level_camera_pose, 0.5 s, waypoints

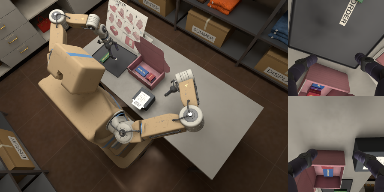R 82 978 469, -25 94 24, -68 0 -73, 64, tips 0 -41 146, 0 40 147. L -309 1014 815, 21 98 -5, 21 1 98, 65, tips 0 41 146, 0 -41 146. Base. Camera 1125, -8 91 40, 100 9 0
R521744367475594524432500427064t500500500i500500500 L423753454521598495521501598065t500500500i500500500 B500500500

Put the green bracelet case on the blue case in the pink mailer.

R520744367475594524432500427064 L406757458520598507464500593066i500499500
